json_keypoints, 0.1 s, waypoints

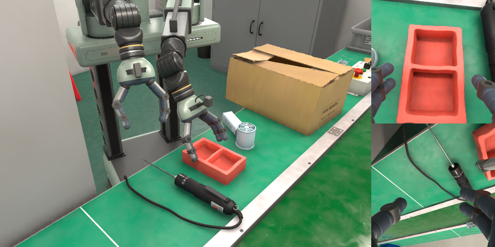R 641 -230 182, 46 -5 -89, 13 99 1, 72, tips 0 -45 145, 12 44 147, -12 44 147. L 660 -59 58, 52 21 -83, 38 -93 0, 106, tips 0 62 146, 12 -61 147, -12 -60 147. Camera 1266 -422 575, -76 37 -53, 44 90 -1
{"right": {"points": [586.1, -223.9, 288.1, 635.7, -275.7, 181.4, 647.3, -184.2, 182.2], "thumb": [0.0, -45.1, 145.4], "index": [11.5, 44.2, 146.7], "middle": [-11.5, 44.4, 146.7]}, "left": {"points": [597.3, -84.1, 157.6, 683.5, -117.4, 58.4, 636.1, -0.7, 58.0], "thumb": [0.0, 62.4, 145.9], "index": [11.5, -60.9, 146.9], "middle": [-11.5, -60.4, 147.1]}}

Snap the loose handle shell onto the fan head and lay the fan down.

{"right": {"points": [586.0, -225.0, 288.0, 635.3, -275.8, 180.7, 647.3, -184.2, 182.6], "thumb": [0.0, -44.9, 145.4], "index": [11.5, 45.9, 146.6], "middle": [-11.5, 44.6, 146.6]}, "left": {"points": [580.7, -90.3, 206.3, 666.4, -124.7, 107.0, 620.0, -7.2, 106.6], "thumb": [0.0, 62.7, 145.8], "index": [11.5, -62.0, 146.8], "middle": [-11.5, -61.6, 146.9]}}
